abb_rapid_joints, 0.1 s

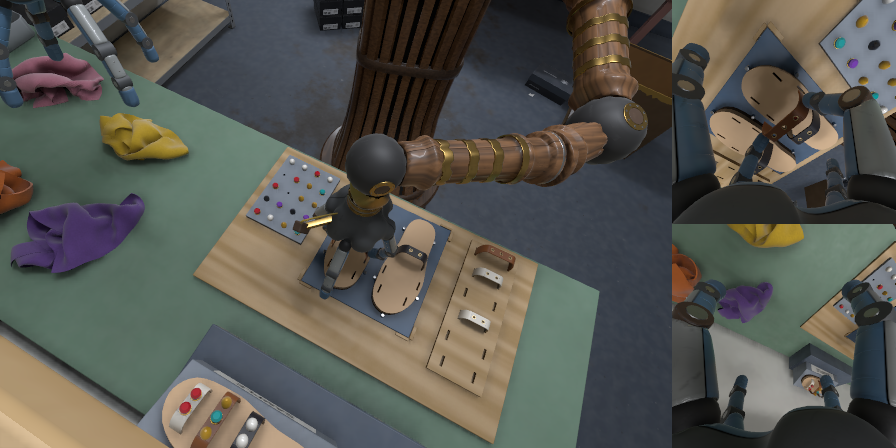R joints 93 92 -67 109 95 -95 -43, 555 -608 350, 28 1 -96, 47 87 14, 195, tips 0 -110 179, 109 0 179, 0 109 179, -109 0 179. L joints 7 77 -80 81 75 -97 142, 687 -134 106, 0 0 -100, -34 -94 0, 77, tips 0 49 179, 126 0 171, 0 -47 179, -126 0 172. Torso joints 264. Camera 945 -174 743, -42 0 -91, -13 99 6
T_ROB_R: MoveAbsJ [93.2,92.2,-67.5,109.4,95.1,-94.7,-43.2], vmax, fine, tool0;
T_ROB_R: g_MoveTo 195.4;
T_ROB_R: Set_thumb [0.0,-109.6,178.9];
T_ROB_R: Set_index [109.4,0.0,179.0];
T_ROB_R: Set_middle [0.0,109.4,179.0];
T_ROB_R: Set_ring [-109.4,0.0,179.0];
T_ROB_L: MoveAbsJ [6.5,76.9,-80.1,80.9,75.3,-97.1,142.2], vmax, fine, tool0;
T_ROB_L: g_MoveTo 76.7;
T_ROB_L: Set_thumb [0.0,48.9,178.8];
T_ROB_L: Set_index [125.9,0.0,171.4];
T_ROB_L: Set_middle [0.3,-47.4,178.8];
T_ROB_L: Set_ring [-126.0,0.0,172.0];
Set_torso [264.4];

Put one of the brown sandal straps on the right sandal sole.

T_ROB_L: MoveAbsJ [6.9,76.6,-79.9,81.3,75.2,-96.7,142.2], vmax, fine, tool0;
T_ROB_L: g_MoveTo 62.0;
T_ROB_L: Set_thumb [0.0,44.6,177.8];
T_ROB_L: Set_index [126.0,0.0,171.3];
T_ROB_L: Set_middle [0.3,-41.6,177.2];
T_ROB_L: Set_ring [-125.9,0.0,172.1];
